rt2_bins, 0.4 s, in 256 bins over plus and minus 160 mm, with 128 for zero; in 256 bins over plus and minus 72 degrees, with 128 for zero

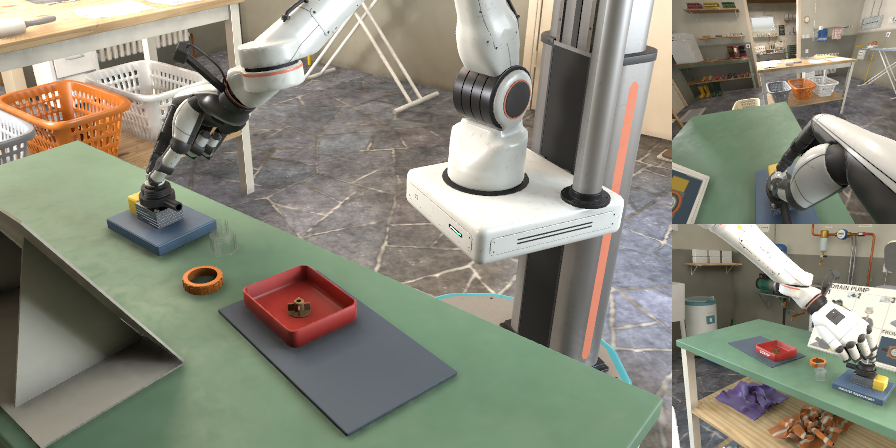R 693 -4 891, 61 -3 -79, -5 -100 0, 4, tips 22 46 177, 23 79 179, 9 64 89, -15 61 79, -31 60 72. Camera 798 1101 1355, -31 -82 -47, -93 36 -2

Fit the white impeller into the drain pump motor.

0 124 133 146 128 128 128 213 127 117 127 126 141 127 128 127 132 128 126 132 127 126 131
